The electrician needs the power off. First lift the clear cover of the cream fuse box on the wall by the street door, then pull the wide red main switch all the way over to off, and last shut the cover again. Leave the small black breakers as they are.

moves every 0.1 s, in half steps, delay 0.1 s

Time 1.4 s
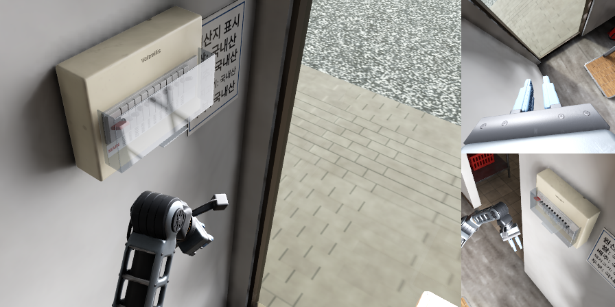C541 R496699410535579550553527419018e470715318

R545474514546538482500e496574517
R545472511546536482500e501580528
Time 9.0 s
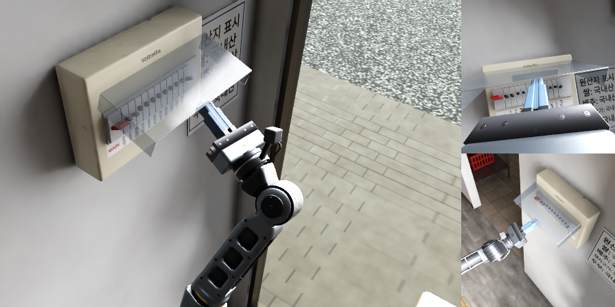C541 R493628433439458567574500567000e490731364

R493444504
R493460504e509472506
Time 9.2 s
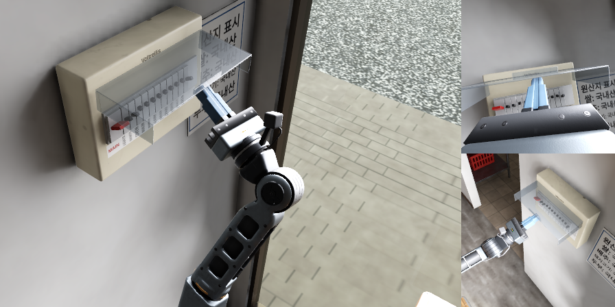C541 R492621433439458567574500567000e491724364

R497478502
hold
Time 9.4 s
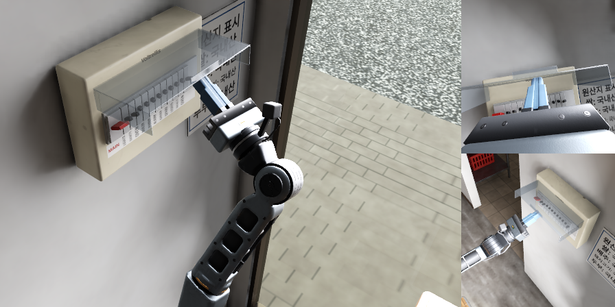C541 R491618434439458567574500567000e492720365

hold
R491508487500500500500
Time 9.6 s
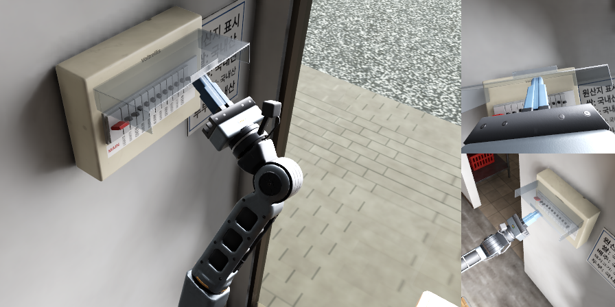C541 R491618434439458567574500567000e492720365

R478522474497500499500
R465532461
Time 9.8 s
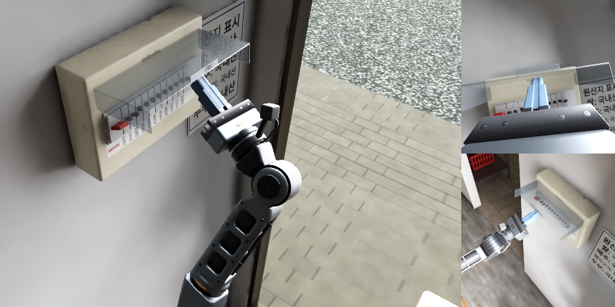C541 R489619432439458567574500567000e491721364

R460534452498500497500
R452532448497500495500e468540461
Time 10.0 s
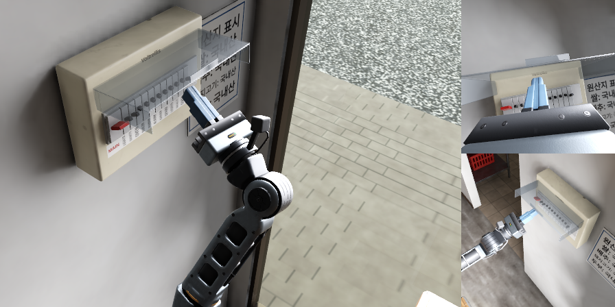C541 R485623428439459568574500567000e488724361

R450522449495500496500e469532460
R447514456495500496500e472516464
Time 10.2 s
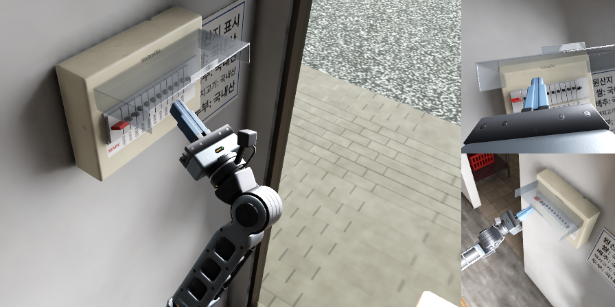C541 R480627423438461569575500567000e485729356

R446506464495500496500e467502452
R445500481496500498500e466490448
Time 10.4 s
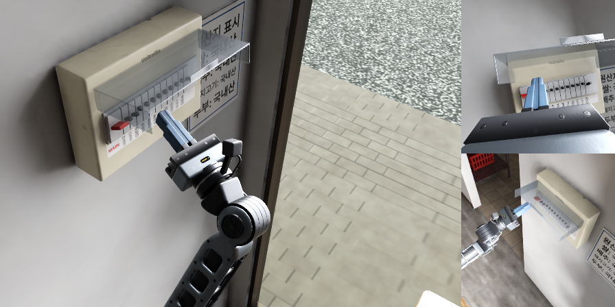C541 R474629418438463569574500567000e482731352

R451496494496500498500e479490461
R459498507
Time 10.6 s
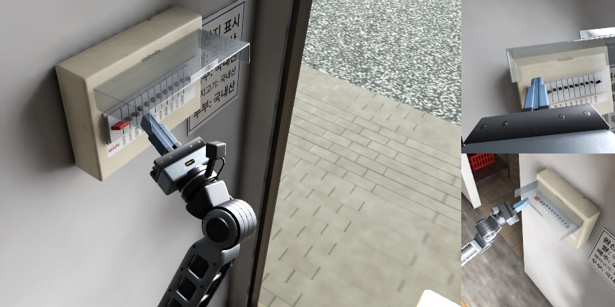C541 R467628416437465570574500567000e478730346

R468494513
R477492512
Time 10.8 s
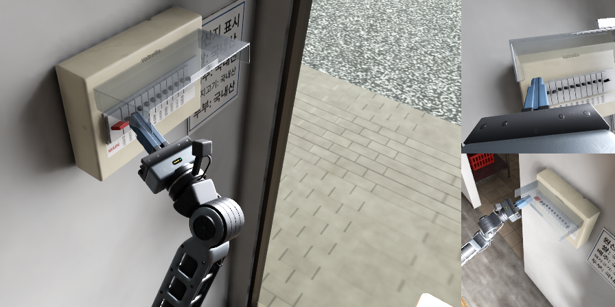C541 R463629418437466570574500567000e477730344

R481500515
R486504511
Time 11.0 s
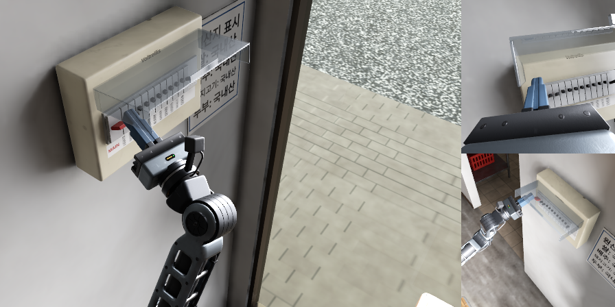C541 R460629419437466570574500567000e477729344

R495506508
R499510503
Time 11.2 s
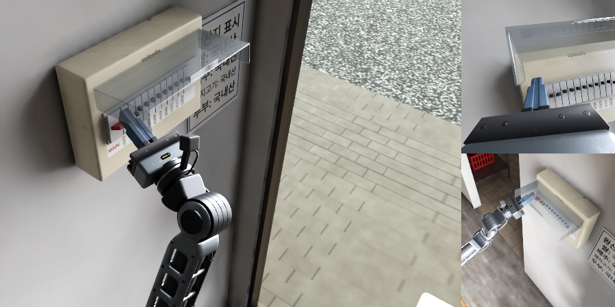C541 R458629421437466570574500567000e477730344

R504514499
R507518496
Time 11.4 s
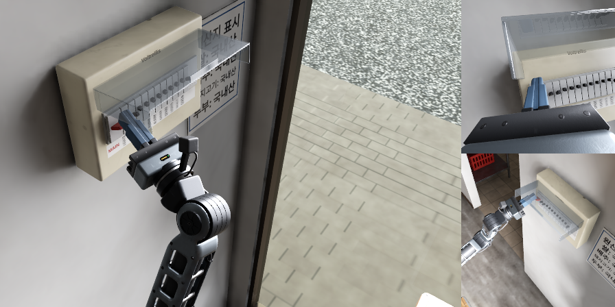C541 R458631421437466570574500567000e477731344

R508518495
R505518497
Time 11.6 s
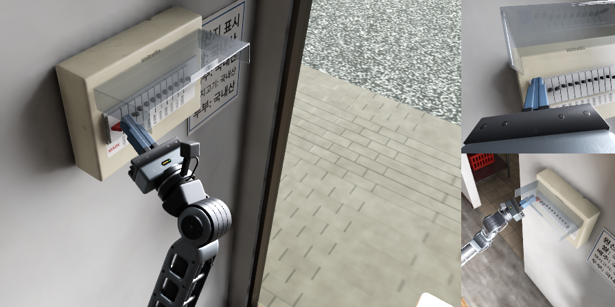C541 R459633420437466570574500567000e477733343

R502516499
R500510500
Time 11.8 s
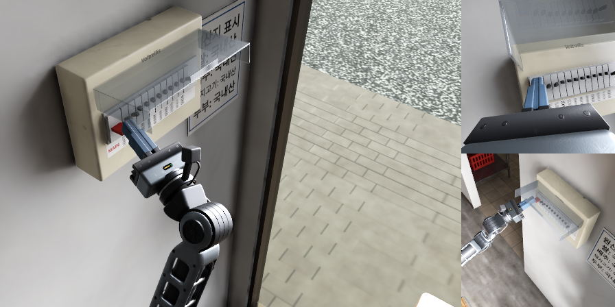C541 R459635420437466570574500567000e477735343

R502500499
hold
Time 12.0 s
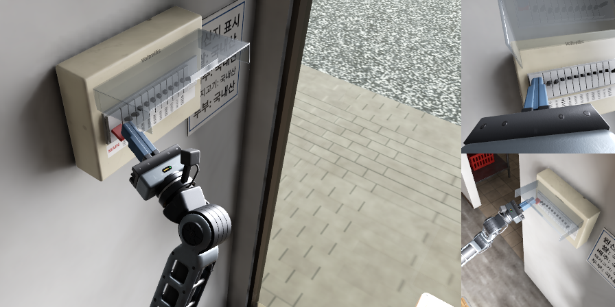C541 R459637420437466570574500567000e476736343

hold
R520496487
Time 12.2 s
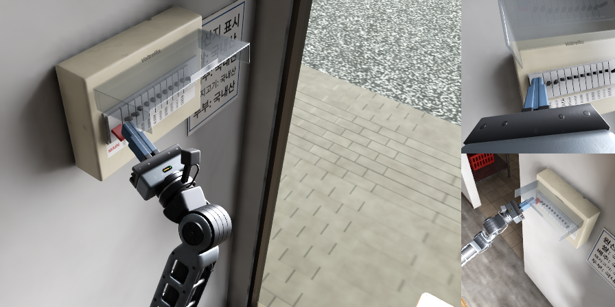C541 R459636420437466570574500567000e476736343

R540496474
R564490466
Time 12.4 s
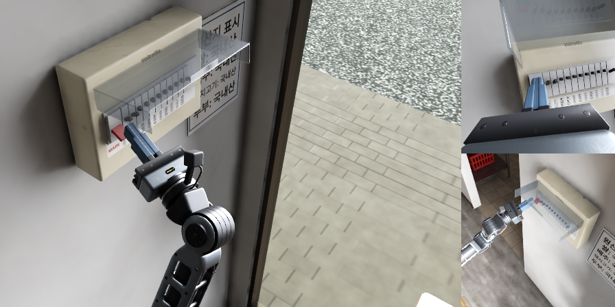C541 R462636419437466570574500567000e476736343

R578482466
R589470476e512460523
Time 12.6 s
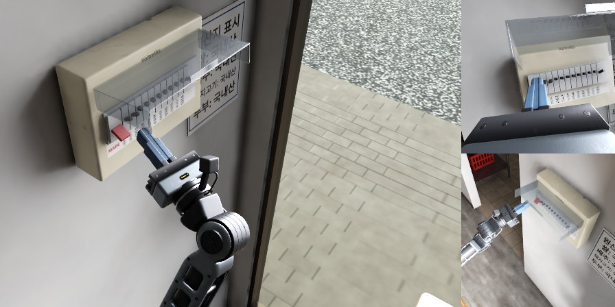C541 R469636415437466570574500567000e476735342

R591458486e521448536
R587442501
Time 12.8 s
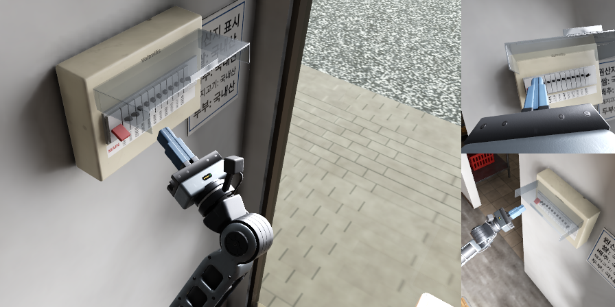C541 R478632413437466570574500567000e477731344

R578428514
R565418527
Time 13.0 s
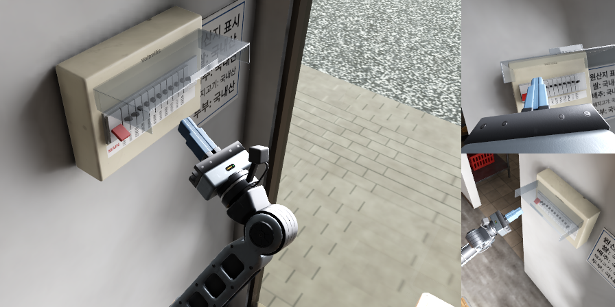C541 R487626414437466570574500567000e480724349

R556414535
R542416539e549424535
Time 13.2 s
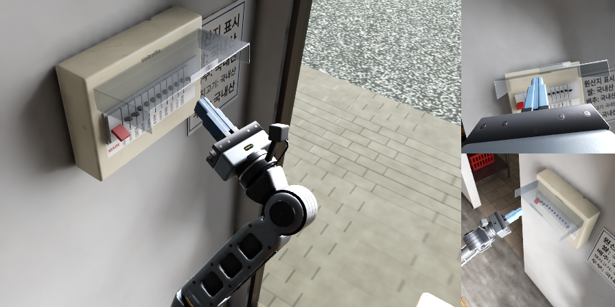C541 R493617417437466570574500567000e484714353

R526424540
R506440546
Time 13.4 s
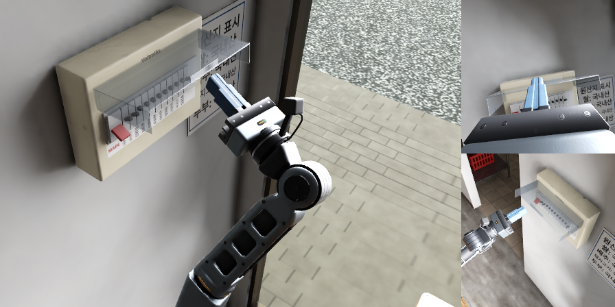C541 R497608422437466570574500567000e490705356

R490458547
R480484542
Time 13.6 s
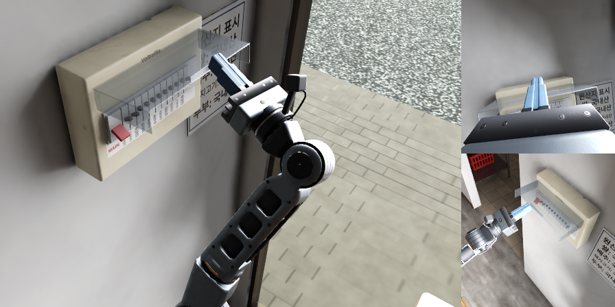C541 R497602427437466570574500567000e494699359

R479506530
R483522518
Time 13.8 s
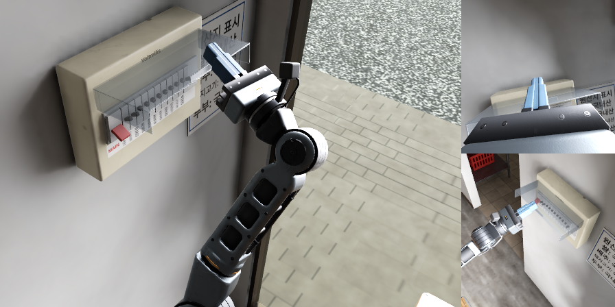C541 R494602432437466570574500567000e495698360

R490530507
R504534495
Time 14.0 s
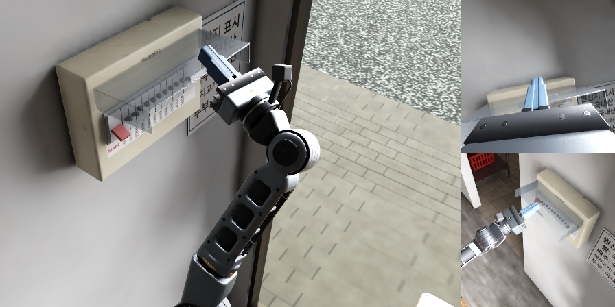C541 R493605433437466570574500567000e495700360

R514540489
R516548487e488542503
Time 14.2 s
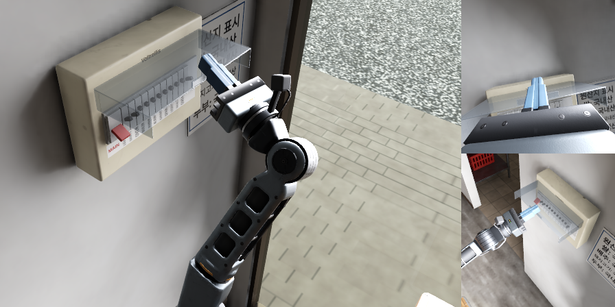C541 R494609433437466570574500567000e493703360

R516556487e485552503
R510564493e484556501
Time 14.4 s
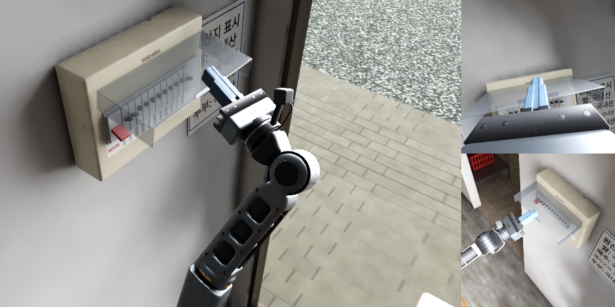C541 R495615431437466570574500567000e491708360

R501570497e481564496
R493576504
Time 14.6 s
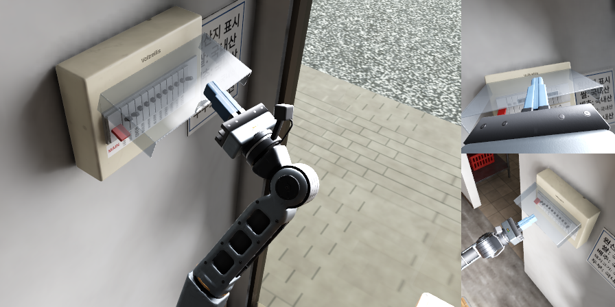C541 R496623431437466570574500567000e489714360

R488574510
R480568513
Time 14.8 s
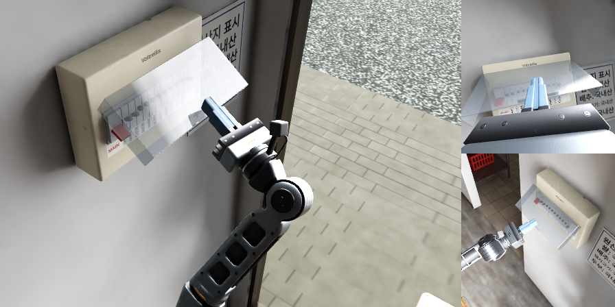C541 R494631432437466570574500567000e487721359

R471564514
R466554517
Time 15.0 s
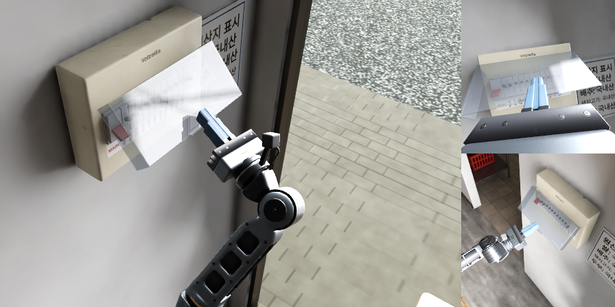C541 R492639433437466570574500567000e486728358

R464544521
R470532520
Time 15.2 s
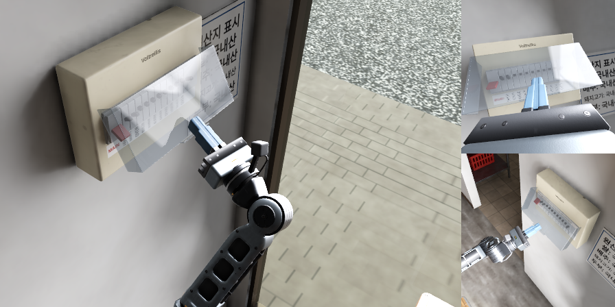C541 R488645436437466570574500567000e484734356

R475522516e503528501
R481512515e504520502
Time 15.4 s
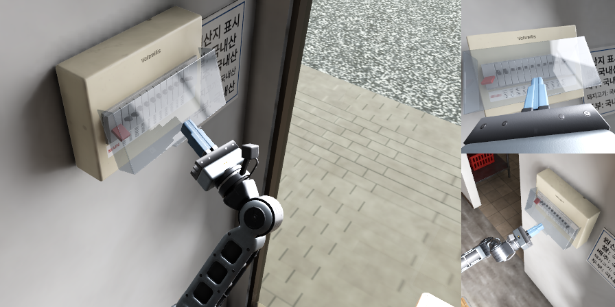C541 R484648438437466570574500567000e484738355

R486508511e499512498
R490504507
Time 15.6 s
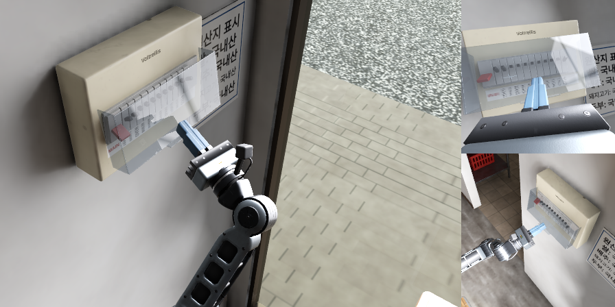C541 R482650440437466570574500567000e484740355

R493502504
R498496501
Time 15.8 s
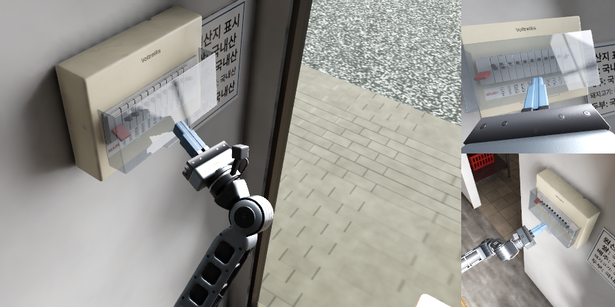C541 R480651440437466570574500567000e484741355

R498500501
R498498501
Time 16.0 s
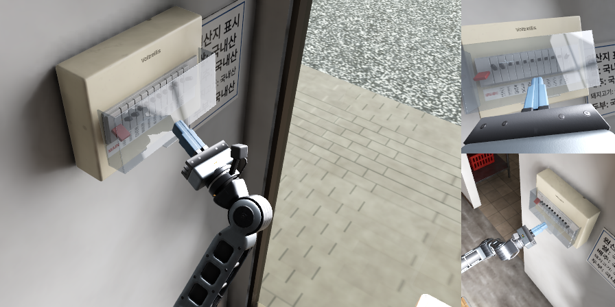C541 R480651441437466570574500567000e484741355

R498498501
R498498501
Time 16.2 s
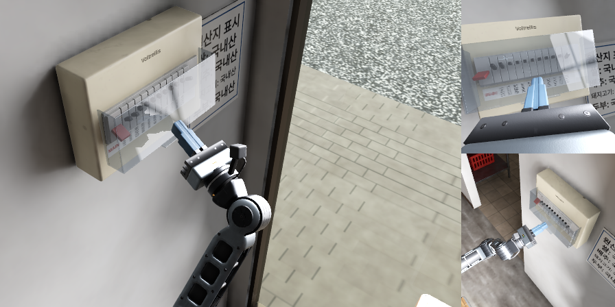C541 R480651441437466570574500567000e484742355

R498498501
hold
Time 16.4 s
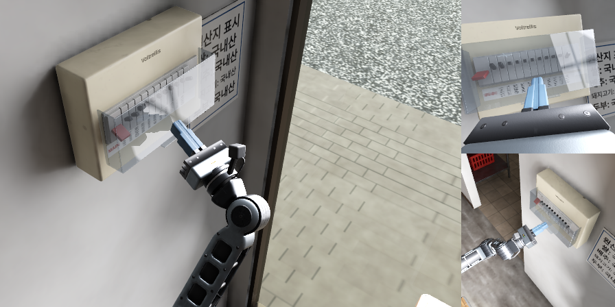C541 R479651441437466570574500567000e484742355

R500496500
R500496500
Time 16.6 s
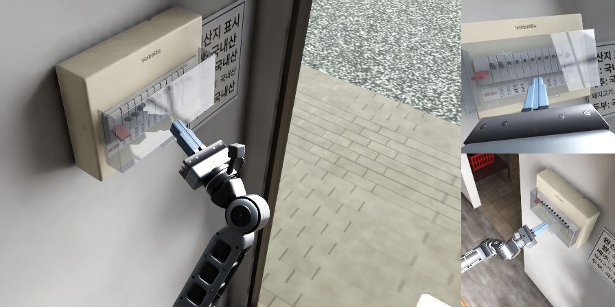C541 R479651442437466570574500567000e484742355

hold
hold
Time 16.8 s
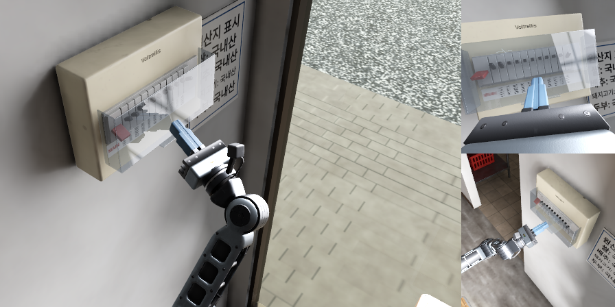C541 R479651442437466570574500567000e484742355

R511500488500500500540
R522502476499500498540
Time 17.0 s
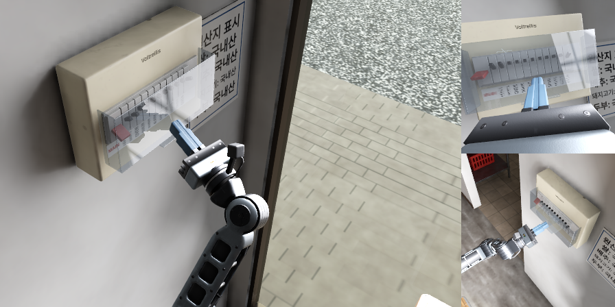C541 R479651442437466570574500567000e484742355

R532506465499500498540
R538508459498500497540
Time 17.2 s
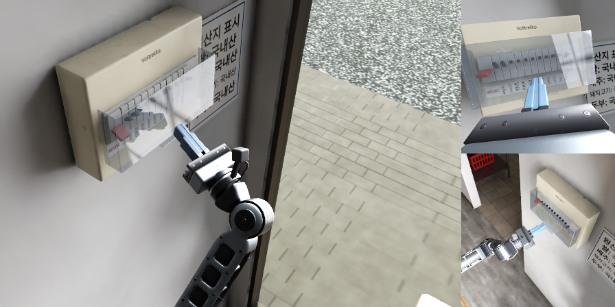C541 R482652438437467570574500567000e483742354

R543510453496500498540
R549512447495500496540e498504497
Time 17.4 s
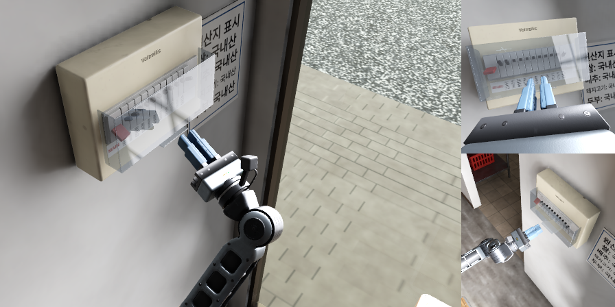C541 R486654434437468571575500567018e483743353

R549516444495500496540e504502502
R549518447495498496540
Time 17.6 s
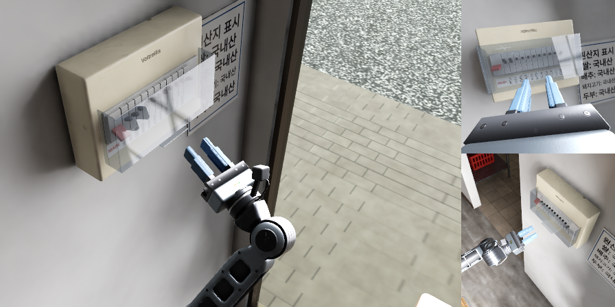C541 R491655428437470571575500566036e483743353

R542518451495498496540
R540516455494500494540
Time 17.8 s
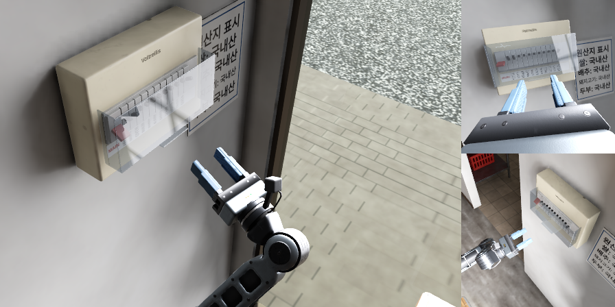C541 R496658423436472571574500567054e483743353

R534512461494500494535
R530510469
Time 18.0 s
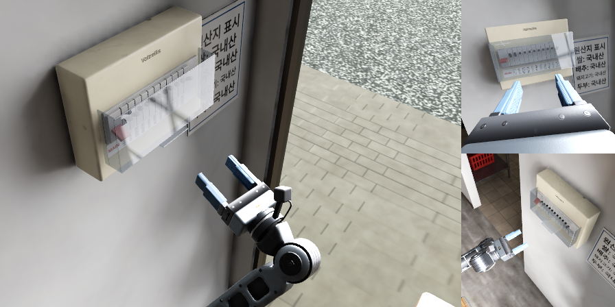C541 R500660418435475572574500567072e483742353

R522508479498500497500
R516504485
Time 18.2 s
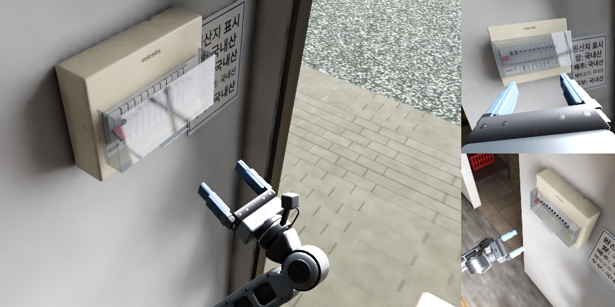C541 R503661415435476572574500567090e483741353

R511500491
hold
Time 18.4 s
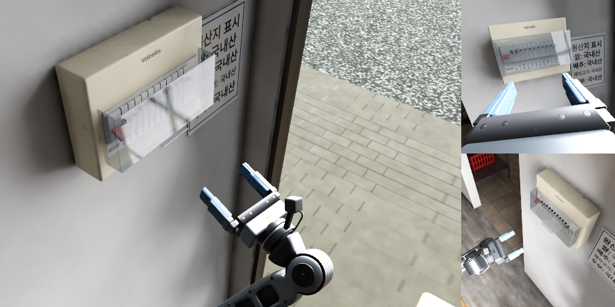C541 R504662414435477572574500567094e483741354

hold
hold
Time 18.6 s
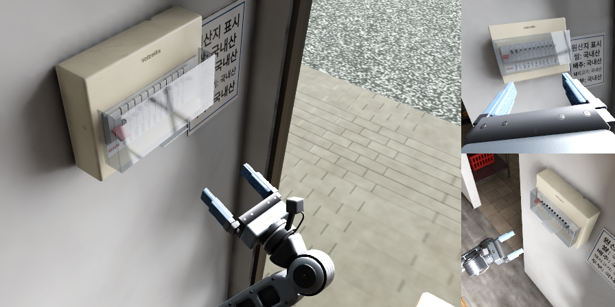C541 R504662414435477572574500567094e483741354

hold
hold
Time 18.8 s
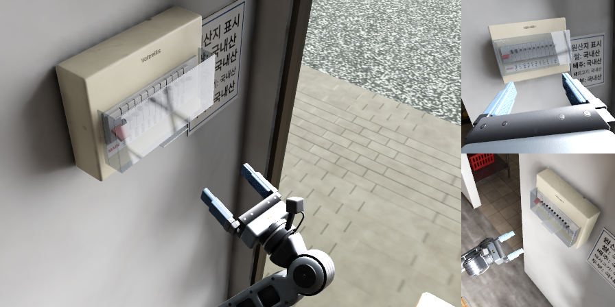C541 R504662414435477572574500567094e483741354

hold
hold
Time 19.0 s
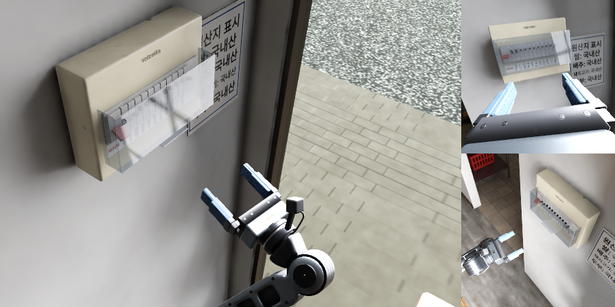C541 R504662414435477572574500567094e483741354

hold
hold
